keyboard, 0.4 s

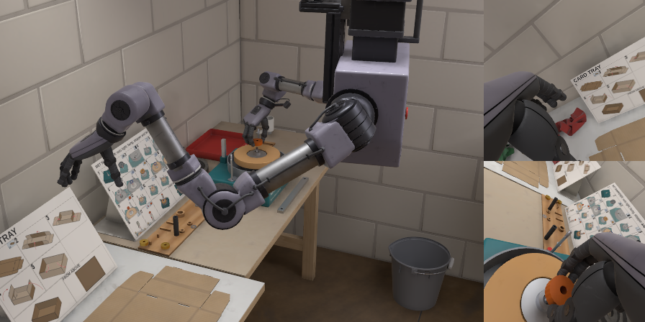R 46 1007 2297, 0 100 0, -81 0 -59, 35, tips 15 21 124, 23 71 125, 5 70 125, -12 42 56, -28 39 51. L -345 675 1330, 0 100 0, 97 0 -23, 96, tips 15 12 123, 26 -105 124, 5 -106 125, -16 -106 122, -40 -102 103. Base. Camera 1202, -1 43 90, 100 1 0

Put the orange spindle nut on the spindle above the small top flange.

R> f11 w1 x15
